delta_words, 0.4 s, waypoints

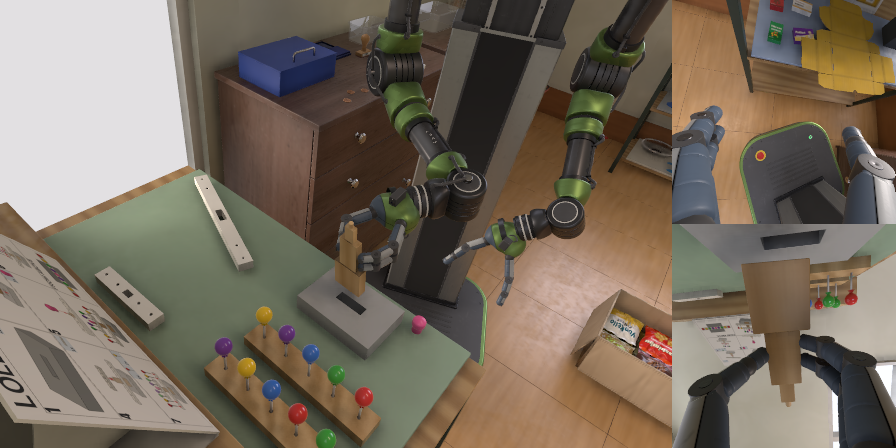R 83 519 540, -64 21 -74, 76 0 -65, 30, tips 0 -24 144, 12 23 146, -12 23 146. L 403 750 721, -44 83 -32, -76 -16 63, 126, tips 0 75 145, 12 -74 147, -12 -74 147. Base. Camera 1455, 7 65 76, 99 -10 0

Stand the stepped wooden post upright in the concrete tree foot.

R right 14 down 16 near 10 tipnear 7 tipleft 6 close 15t500524490i500482494m500481493 L right 0 tipaway 0 B500500500
